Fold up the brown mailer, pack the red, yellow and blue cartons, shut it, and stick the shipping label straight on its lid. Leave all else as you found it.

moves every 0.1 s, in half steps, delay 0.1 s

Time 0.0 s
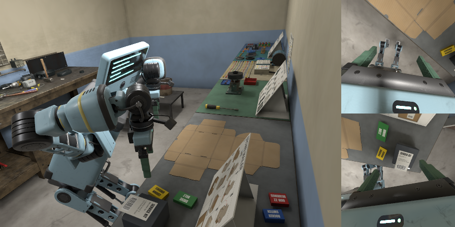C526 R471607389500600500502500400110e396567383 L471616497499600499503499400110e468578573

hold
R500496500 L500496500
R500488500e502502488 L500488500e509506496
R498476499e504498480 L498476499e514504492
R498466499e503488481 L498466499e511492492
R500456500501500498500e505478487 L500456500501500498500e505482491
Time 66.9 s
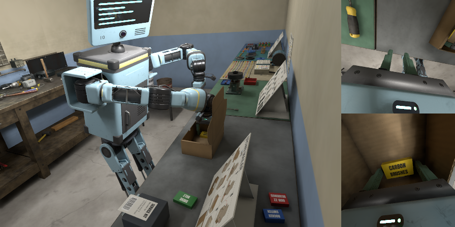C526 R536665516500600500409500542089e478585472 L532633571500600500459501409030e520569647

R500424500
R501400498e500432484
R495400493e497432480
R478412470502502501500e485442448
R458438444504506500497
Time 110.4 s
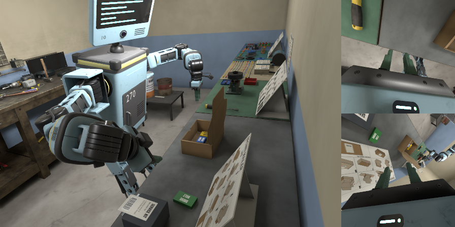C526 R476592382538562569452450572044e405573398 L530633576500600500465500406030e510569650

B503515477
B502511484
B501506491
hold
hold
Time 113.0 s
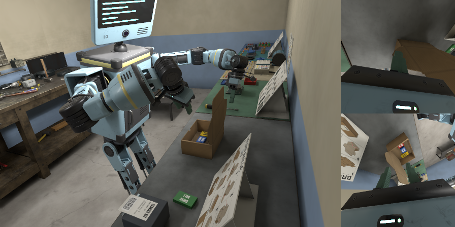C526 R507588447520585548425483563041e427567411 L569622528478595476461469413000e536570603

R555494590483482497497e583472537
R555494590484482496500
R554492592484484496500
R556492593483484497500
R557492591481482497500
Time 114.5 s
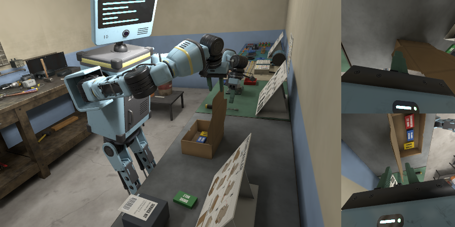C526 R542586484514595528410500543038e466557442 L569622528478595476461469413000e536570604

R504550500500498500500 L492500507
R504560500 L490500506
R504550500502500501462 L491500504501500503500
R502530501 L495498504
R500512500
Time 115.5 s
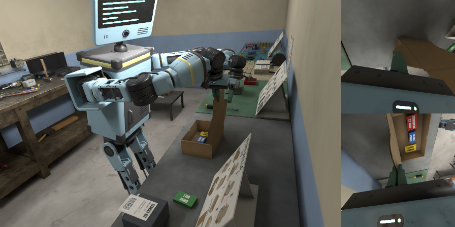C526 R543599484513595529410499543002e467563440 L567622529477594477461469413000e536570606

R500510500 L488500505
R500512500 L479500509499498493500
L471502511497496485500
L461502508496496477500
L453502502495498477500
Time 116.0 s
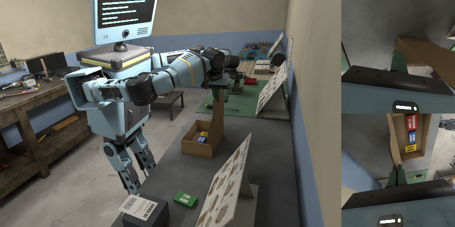C526 R543599484513595529410499543002e467563440 L561622531486596475460471413000e535570613

L457500495494498478500
L465500492496498479500e494484524
L471500491495498481500
L474500490495498481500
L469500481496496479500
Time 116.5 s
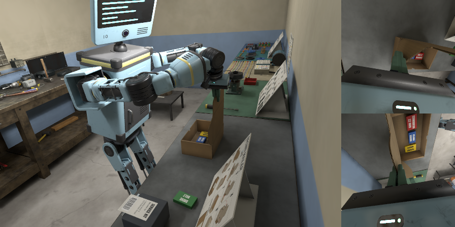C526 R543599484513595529410499543002e466563440 L551623529509595469457476413000e533566623

L464500466496496477500
L466500458495498477500
L474500456495498477500
L485500453496496477500
L492498448497496480500
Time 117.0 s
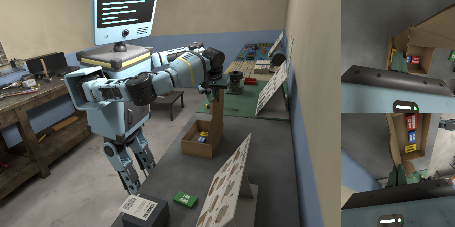C526 R543599484513595529410499543002e466563440 L543623520530589466455482412000e534564615

L504498447499498481500
L516500447498498483500
L527500451499498486500e499494452
L535500458500498488500
L532498472
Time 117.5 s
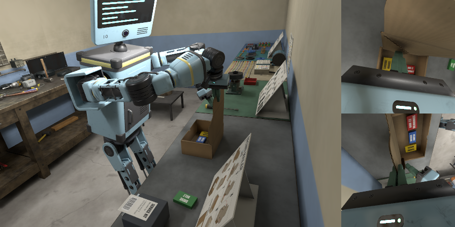C526 R543599484513595528410500543002e466563440 L546623508542584467455488412000e535564603

L519500486
L515500494
L508500498
L488500518500500504500
R496512503500494504535 L462498543499502511500
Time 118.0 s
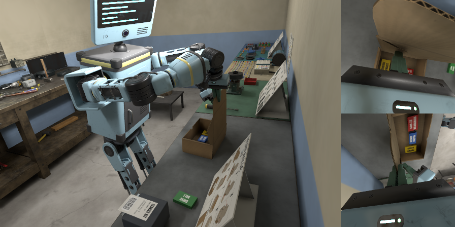C526 R543599483515595528410501544003e466563440 L549623506543584466455488412000e535564600

R497508501 L462500557500504516500
R499502502 L480500557502504517500
R500490500 L497500555504502521500
L509502553504502525500
L524502552505504528500
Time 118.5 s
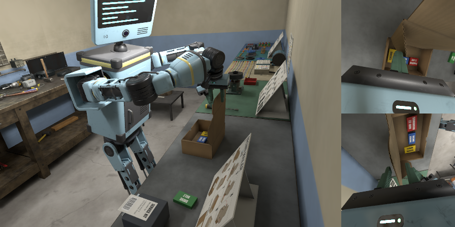C526 R543599484513595528409500542038e467563440 L544622521526591467455481413000e534564617

R500500500 L535500552504504530510
R500472500 L527482542504488530508
R501440498500500500494 L511460529502468529513
R496434479499488497500 L498444520503456527500e495470504
R488454457496474495486 L495446518503454527506e496468500
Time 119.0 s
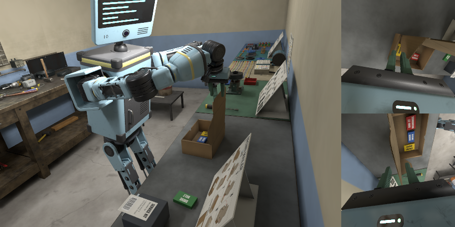C526 R543589482513595528408501539032e466558442 L549615531506596471478473406013e532562624

R482476433490462492500 L497448510504454525500
R481494419490456490491 L502446501504454523505
R481508419491452488500 L504448493503452520500
R481516423491450488497 L505448487505450516506
R486524439492450489500 L505448478506450515500
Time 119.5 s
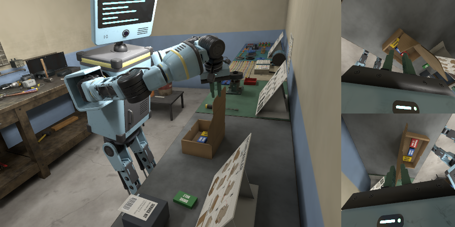C526 R537587462511596525401512499012e460558433 L549600531499597475527476407030e532555620

R491532454497450489497 L507450472506450515505
R496540466500450491500 L509454468506450515500
R499546472502450492500 L509456464504450514503
R500548475503450490500 L506462453503450515500e494470444
R497550476501450489492e495524493 L502470439501452519500e494476433
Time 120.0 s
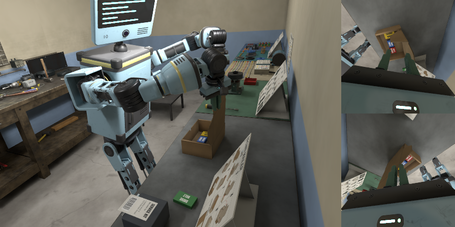C526 R536598453508595529414521454008e458566430 L551588522495597478569487429038e531547607

R498550478501450489500e497522496 L495484422498456520500e494490424
R498548483501448489500 L492498411497462519500
R498564492501452489500 L491510422497470519500
R497576501500456488500 L493506439495476513500
R494570506500462488500 L497500464496486507500
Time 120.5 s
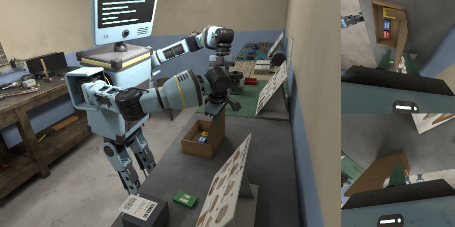C526 R535614449504595532445529422000e457574429 L549586502487595473590500456038e529547588

R495556509499470490500 L498500487
R497532505498484495500
hold
R500502500 L502502501
hold
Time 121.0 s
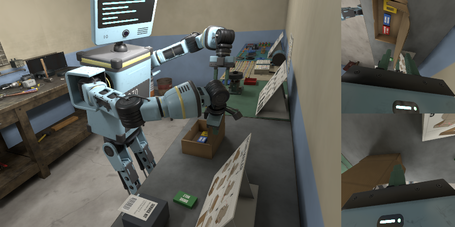C526 R534622450503595532458531414000e456578428 L549586500486595472590501457038e529547587

L500504500
R493500501 L504524497
R485500503501502503500 L507550495502502501500
R482500504503504504500 L508560493503504504500
R485500503 L507552492501504503462
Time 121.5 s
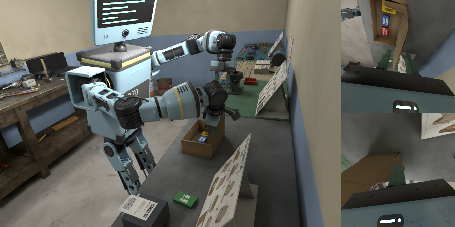C526 R532622451503595532457530415000e455578427 L550594499485595473590502456038e530550586

R490500501 L505532496
L501512498500500500500
hold
hold
hold
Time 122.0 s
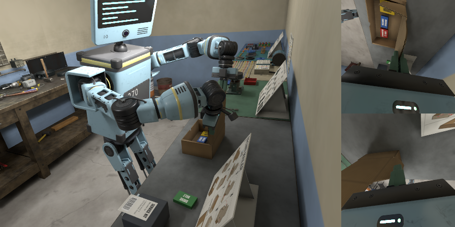C526 R531622451503594533456531416000e453579426 L551599498484595473589503455002e531554585

hold
R495500502 L500504500
R488500505498502499500 L500510500
R478500511495502493500 L500512500
R472502517491502488500
R469502526486502483500
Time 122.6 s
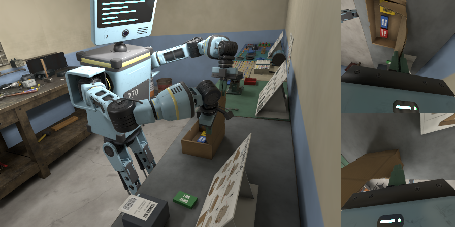C526 R527622453508595529457530415000e448579422 L551599498484595473589502455002e531554585

R469502535483504481500
R475500537486504481500
R485500531489502483500
R490500526488502484500
R492500527488502484500
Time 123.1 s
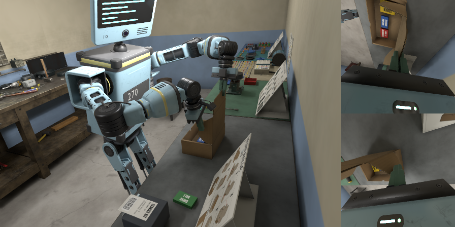C526 R521622462525596515458525413000e441579417 L551599499484595473589503455002e531554585

R495500538486502483500
R501500551486504481500e517490507
R511498554486504481500e528490516
R519498549485502482500
R526498540485502482500
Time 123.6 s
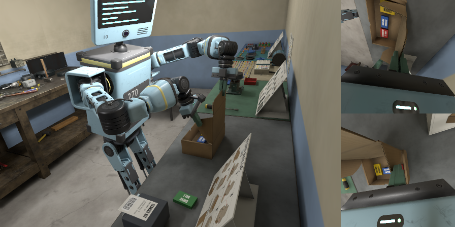C526 R522623474541591501459519411000e445578420 L551599499484595473589503455002e531554585

R534500537485502485500
R543500530487504486500
R550500521487504486500
R555498508489502487500
R554498498493500492500
